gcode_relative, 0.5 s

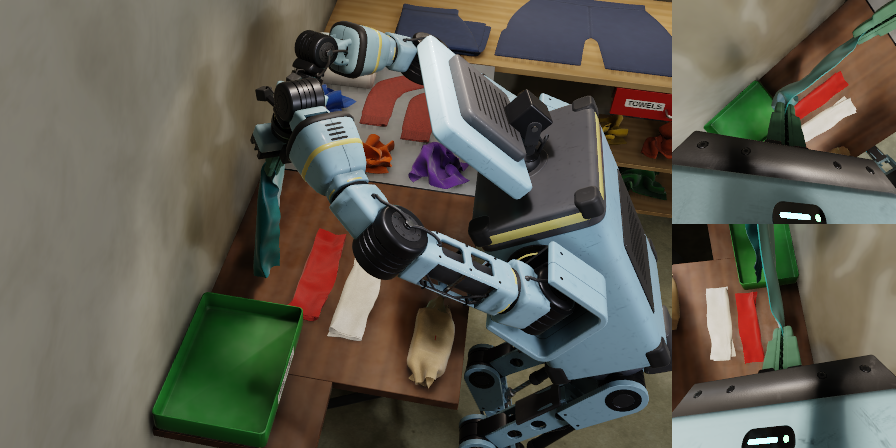R 623 -74 315, 19 53 -82, 97 0 23, 2. L 608 99 377, 31 -19 -93, -78 -61 -14, 2. Base. Camera 260 1348 1387, 13 -74 -67, -98 -20 3

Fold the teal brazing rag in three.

T1 G91 G1 X21.0 Y-6.7 Z10.5 A-9.2 B-3.6 C-3.2 S0.0
T2 G91 G1 X28.2 Y8.0 Z-13.8 A11.1 B-4.0 C-17.5 S0.0
